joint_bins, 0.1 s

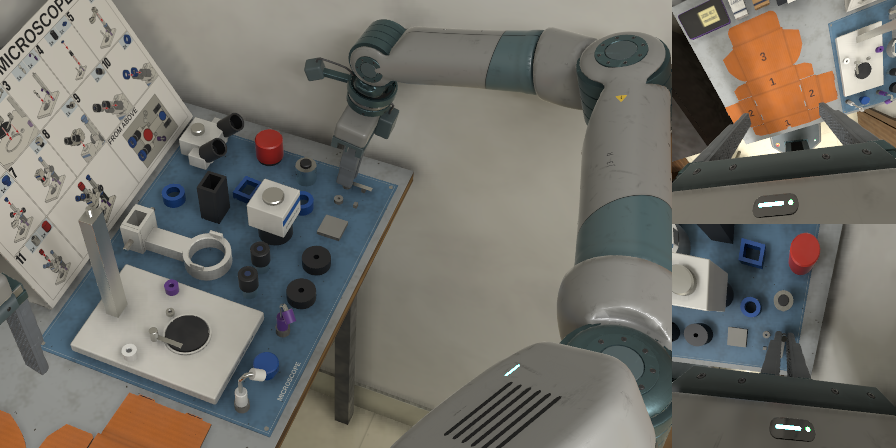R joints 88 74 -106 80 93 -62 -5, 591 -635 831, 17 3 -98, 18 -98 0, 10. L joints 98 18 -78 94 -81 104 -103, 589 32 1092, 0 0 -100, 0 -100 0, 128. Torso joints 689. Base. Camera 31 258 1969, 35 -54 -77, -84 -55 0

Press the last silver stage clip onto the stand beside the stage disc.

132 130 130 137 125 123 135 1 128 128 128 128 128 128 128 255 128 128 128 128
